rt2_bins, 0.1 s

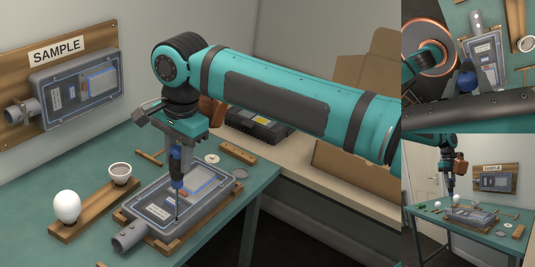R 360 137 213, 0 0 -100, 95 32 0, 31. Camera -263 468 751, 71 -43 -55, -49 -87 5

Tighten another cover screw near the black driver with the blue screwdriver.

0 128 128 128 128 128 86 204
